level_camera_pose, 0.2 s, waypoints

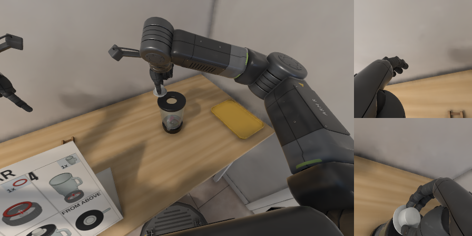R -66 308 417, -1 100 1, -8 -1 100, 26, tips 15 27 124, 23 67 125, 6 68 125, -10 43 56, -22 42 51. L -504 292 322, 0 100 0, 82 0 -57, 96, tips 16 27 114, 21 -121 114, 4 -121 116, -12 -122 112, -28 -116 94. Base. Head -10 49. Camera 542, 0 76 65, 100 0 0
R483577354499600501492499600026t500500500i500500500m500500500r500500500l500500500 L374573331500600500582500443096t500500500i500500500m500500500r500500500l500500500 B500500500 E500500

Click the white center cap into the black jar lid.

R493577353500600500492500600011t502524492i498489497m500488496l501499501 L374573331500600500582500443095l499498498
